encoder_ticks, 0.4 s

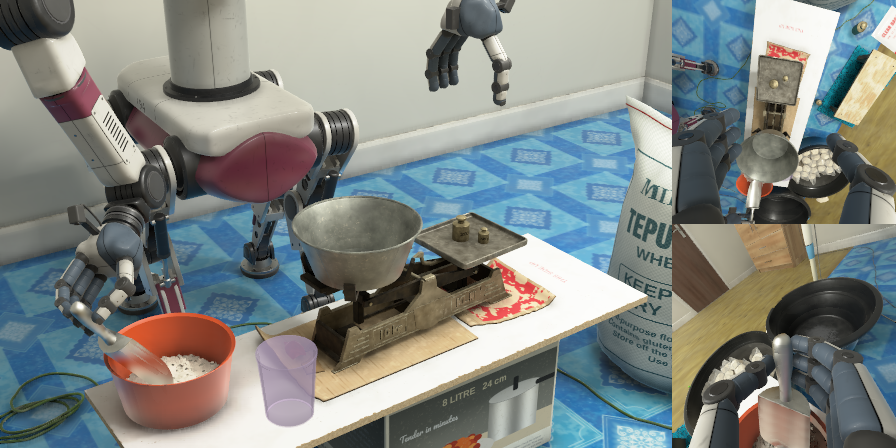R joints 103 35 30 91 4 86 93, 617 -444 467, 70 -58 -41, -71 -64 -30, 16, tips 0 -18 144, 23 16 146, 0 16 146, -23 13 146. L joints 130 44 71 108 87 74 75, 625 197 681, 0 0 -100, 98 17 0, 100, tips 0 59 145, 23 -58 147, 0 -58 147, -23 -58 147. Torso joints 23. Camera 1767 -693 1145, -78 44 -44, 50 87 -3
3221,2445,2394,3083,2093,3028,3110,16,0,-18,144,23,16,146,0,16,146,-23,13,146,3523,2547,2861,3282,3042,2889,2896,100,0,59,145,23,-58,147,0,-58,147,-23,-58,147,23

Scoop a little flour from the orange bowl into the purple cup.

3186,2443,2411,3037,2071,2940,3159,1,0,6,132,23,4,142,0,3,141,-23,-1,140,3523,2547,2861,3281,3042,2889,2896,100,0,60,145,23,-58,147,0,-59,147,-23,-58,147,24
